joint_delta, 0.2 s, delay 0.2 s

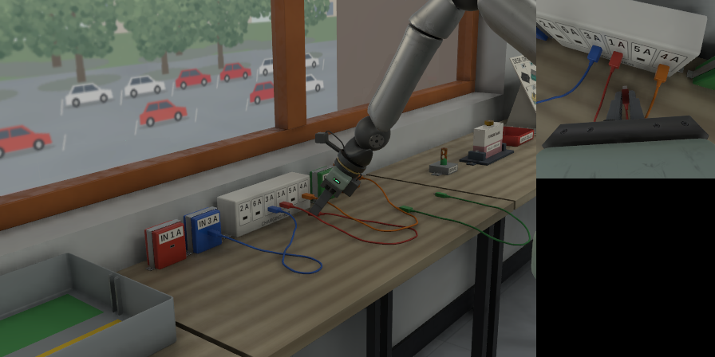R joints -6 45 3 108 -43 -9 30, 646 118 782, 53 22 -82, 38 -92 0, 12. Torso joints 472. Base. Camera -221 1237 1255, 65 -71 -27, -75 -66 -4

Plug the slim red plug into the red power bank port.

R408452486478566584544488 B500500500
